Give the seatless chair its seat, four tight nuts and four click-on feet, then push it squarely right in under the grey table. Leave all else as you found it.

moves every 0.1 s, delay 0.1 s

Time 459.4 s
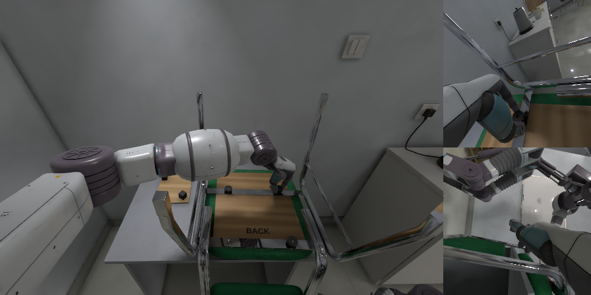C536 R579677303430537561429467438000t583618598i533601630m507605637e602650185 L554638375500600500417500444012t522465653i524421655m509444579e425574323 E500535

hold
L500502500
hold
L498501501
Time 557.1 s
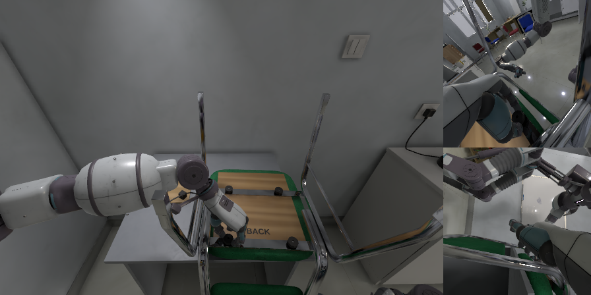C536 R579677303430537561429467438000t583618598i533601630m507605637e602650185 L504641325499600499406500533010t514463652i529421654m509445587e376580299 E500535

Lt501480498i503518496
Lt503480498i500517496
Lt496497500i503502500
Lt496501500i504499500
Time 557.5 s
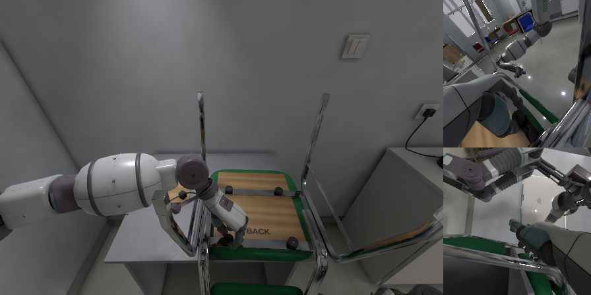C536 R579677303430537561429467438000t583618598i533601630m507605637e602650185 L503641325499600499406499533001t506457653i538427654m509445587e376580299 E500535

Lt496503500i505497500
Lt499504500i502496500
Lt505507500i495492500
Lt513510500i487490500
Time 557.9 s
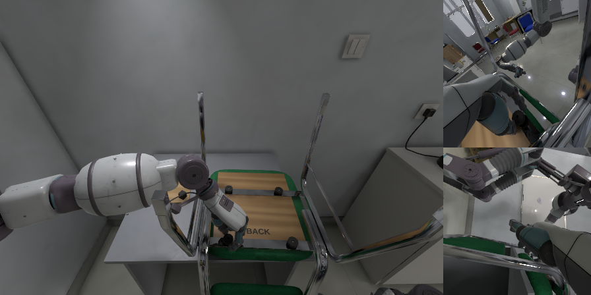C536 R579677303430537561429467438000t583618598i533601630m507605637e602650185 L504641325499600499406499533004t502459653i543425654m509445587e376580299 E500535

Lt518509500i483492500
Lt514504500i486497500
Lt508495499i493506499
Lt503486497i499514497
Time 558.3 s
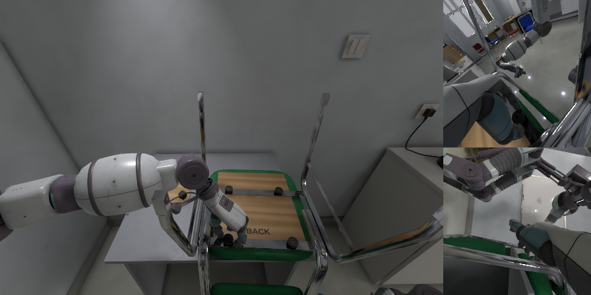C536 R579677303430537561429467438000t583618598i533601630m507605637e602650185 L504641325499600499406500533019t520469653i525415654m509445587e376580299 E500535

Lt502482496i502518496
Lt498484496i503516496
L500500500
Lt497484496i505516495
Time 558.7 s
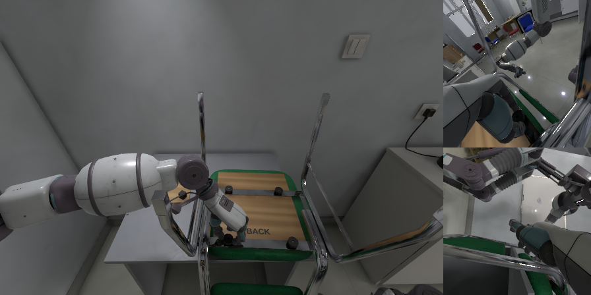C536 R579677303430537561429467438000t583618598i533601630m507605637e602650185 L504641325499600499406500533012t521464653i524420654m509445587e376580299 E500535

Lt497483496i505516495
Lt497481496i506517495
Lt497480497i504517496
Lt499480497i503518495
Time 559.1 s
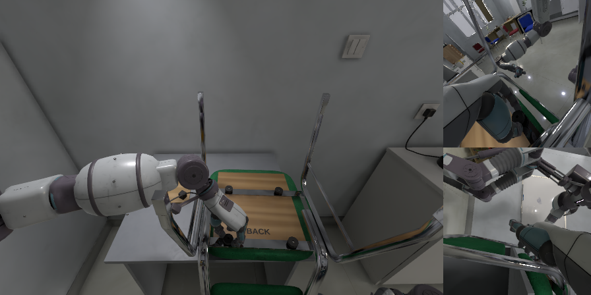C536 R579677303430537561429467438000t583618598i533601630m507605637e602650185 L504641325499600499406500533009t514463652i530421654m509445587e376580299 E500535

Lt501480497i500518495
Lt504481497
Lt496498500i503501500
Lt495501500i505498500
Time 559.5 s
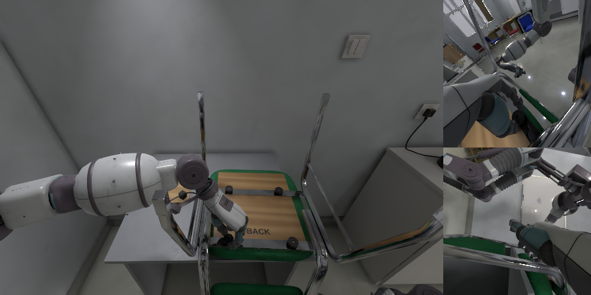C536 R579677303430537561429467438000t583618598i533601630m507605637e602650185 L503641325499600499406499533002t505458653i538427654m509445587e376580299 E500535

Lt496502500i504497500
Lt502506500i499494500
Lt511509500i491491500
Lt517510500i484491500
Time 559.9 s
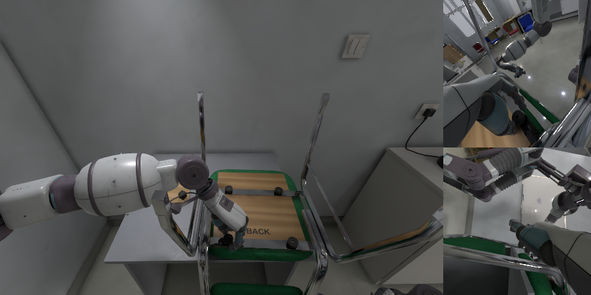C536 R579677303430537561429467438000t583618598i533601630m507605637e602650185 L504641325499600499406499533006t502460653i542423654m509445587e376580299 E500535

Lt516507500i484494500
Lt510499499i490502499
Lt505489498i497511498
Lt503483497i501517497
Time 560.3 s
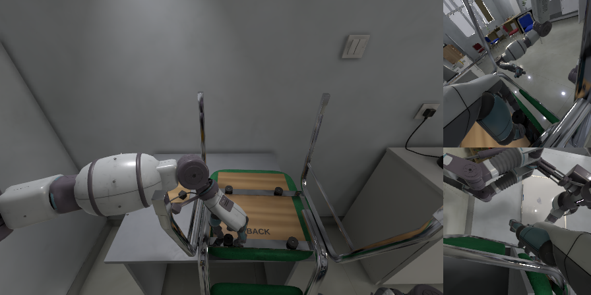C536 R579677303430537561429467438000t583618598i533601630m507605637e602650185 L504641325499600499406500533018t520468653i524415654m509445587e376580299 E500535

Lt499484497i503517497
Lt498484496i503516496
Lt497484496i504516495
Lt497483496i505516495
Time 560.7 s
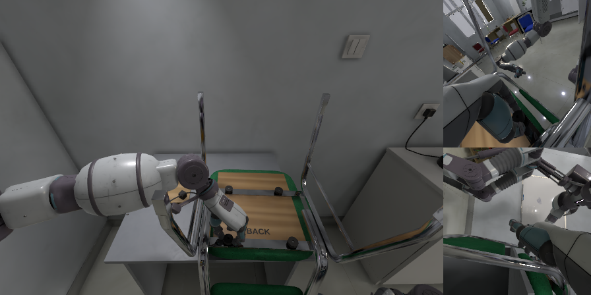C536 R579677303430537561429467438000t583618598i533601630m507605637e602650185 L504641325499600499406500533012t520465653i524420654m509445587e376580299 E500535

Lt497481496i506517495
Lt497480496i505517495
Lt498479497i503518495
Lt501479497i501519495
